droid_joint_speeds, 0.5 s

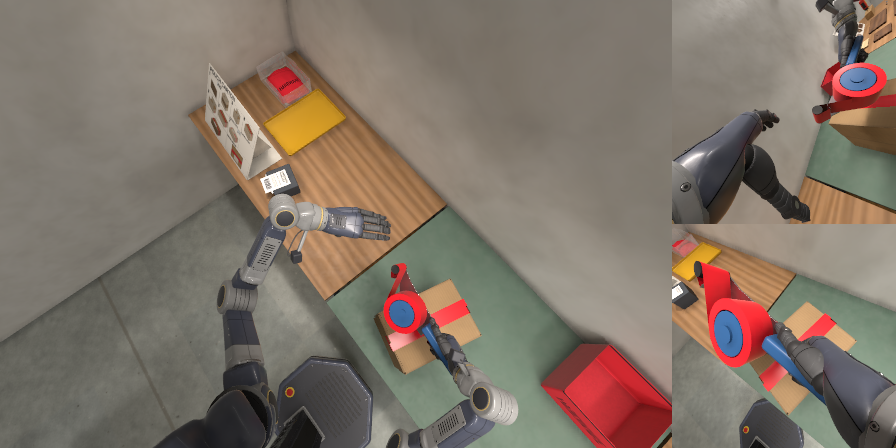R joints -26 49 13 84 19 -115 29, 478 48 341, -51 44 -73, 86 25 -45, 0, tips 68 96 77, 22 47 82, 5 40 74, -12 40 69, -29 46 64. L joints 69 67 -43 80 97 -82 -55, 539 377 454, 42 -18 -89, -55 73 -41, 96, tips 15 25 116, 21 -119 116, 4 -120 117, -12 -120 114, -28 -113 96. Torso joints 702. Base. Camera 346 200 1266, 18 28 -94, 77 -63 -4

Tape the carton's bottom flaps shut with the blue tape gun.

[0.00, 0.00, 0.02, -0.01, 0.00, 0.00, 0.03, 1.00, 0.000, 0.000, 0.000, 0.000, 0.000, 0.000, 0.000, 0.000, 0.000, 0.000, 0.000, 0.000, 0.000, 0.000, 0.000, 0.00, 0.00, 0.00, 0.00, 0.00, 0.00, 0.00, 0.00, 0.000, 0.000, 0.000, 0.000, 0.000, 0.000, 0.000, 0.000, 0.000, 0.000, 0.000, 0.000, 0.000, 0.000, 0.000, 0.000, 0.000, 0.000, 0.000]
